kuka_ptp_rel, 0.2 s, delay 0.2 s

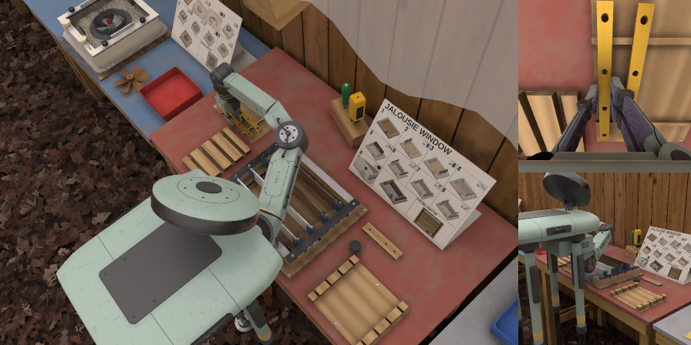R joints -23 106 -93 73 -74 92 6, 527 530 26, 0 0 -100, 100 0 0, 17. Torso joints 585. Base. Camera 0 -564 1520, 25 47 -85, 77 -63 -12

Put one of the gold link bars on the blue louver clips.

PTP_REL {A1 0.00, A2 1.20, A3 0.63, A4 -0.50, A5 0.88, A6 1.07, A7 1.53}
GRIP(8.6)
